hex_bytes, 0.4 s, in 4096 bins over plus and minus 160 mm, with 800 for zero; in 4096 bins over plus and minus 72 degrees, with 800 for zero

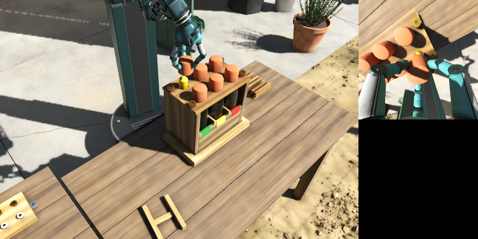R 23 640 905, -2 100 4, -94 -4 33, 49, tips 0 -31 152, 28 16 152, -30 17 152. Base. Camera 1037, 0 72 70, 100 0 0

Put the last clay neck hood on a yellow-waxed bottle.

7B085C8F681D82A7FBC56800800800800800800800800800800800800
